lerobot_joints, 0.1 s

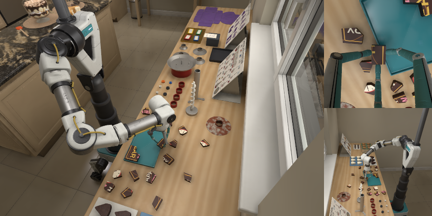R joints 54 44 -75 97 -117 82 102, 462 -158 51, 1 0 -100, -63 78 -1, 39, tips 0 -24 199, 24 14 199, -23 13 199. Torso joints 469. Base. Camera 703 -763 1002, -25 65 -72, 95 31 -5
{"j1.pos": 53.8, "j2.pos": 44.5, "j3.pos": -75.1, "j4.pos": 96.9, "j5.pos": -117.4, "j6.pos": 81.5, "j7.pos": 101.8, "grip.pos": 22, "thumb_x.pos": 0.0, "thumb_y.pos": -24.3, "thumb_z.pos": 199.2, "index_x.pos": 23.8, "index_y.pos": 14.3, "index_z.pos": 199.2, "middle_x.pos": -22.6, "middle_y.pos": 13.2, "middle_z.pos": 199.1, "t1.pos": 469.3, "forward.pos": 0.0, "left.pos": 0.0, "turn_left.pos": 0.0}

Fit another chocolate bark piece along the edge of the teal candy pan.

{"j1.pos": 50.8, "j2.pos": 51.4, "j3.pos": -78.0, "j4.pos": 110.8, "j5.pos": -119.8, "j6.pos": 80.8, "j7.pos": 99.2, "grip.pos": 14, "thumb_x.pos": 0.0, "thumb_y.pos": -18.1, "thumb_z.pos": 197.8, "index_x.pos": 16.7, "index_y.pos": 9.3, "index_z.pos": 197.1, "middle_x.pos": -16.6, "middle_y.pos": 10.3, "middle_z.pos": 197.5, "t1.pos": 469.2, "forward.pos": -0.1, "left.pos": 0.1, "turn_left.pos": 0.0}
